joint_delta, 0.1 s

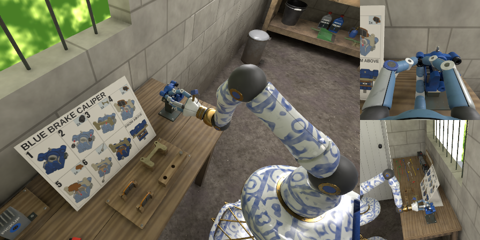R joints 0 55 -22 119 -11 -87 139, 662 -125 143, 100 -1 1, 0 -87 -50, 12, tips 0 -14 146, 13 7 146, -12 7 145. Torso joints 519. Base. Camera 299 450 786, 30 -58 -76, -85 -52 5

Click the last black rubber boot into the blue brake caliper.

R505493506497493519515488t500514493i483488489m514492492 B500500500
